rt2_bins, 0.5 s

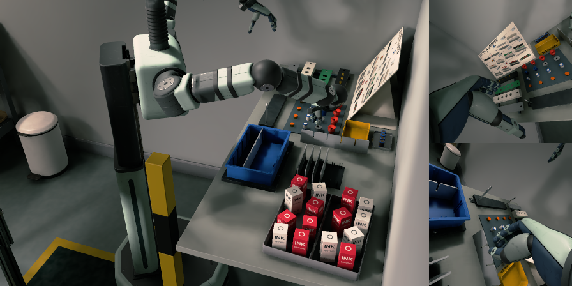R 579 -139 130, -1 7 -100, -1 100 7, 10, tips 13 28 104, 18 51 105, 4 51 105, -11 51 102. L 469 227 344, 0 0 -100, -100 0 0, 81, tips 13 10 103, 18 -89 104, 3 -89 105, -11 -90 102. Base. Camera 6 -1495 1076, 12 80 -58, 98 -17 -3

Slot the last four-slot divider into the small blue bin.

0 179 132 119 129 130 63 224 128 128 128 128 128 128 128 128 128 128 128 128 128 128 128 128 128 128 0 128 128 128 128 128 128 128 128 128 128 128 128 128 128 128
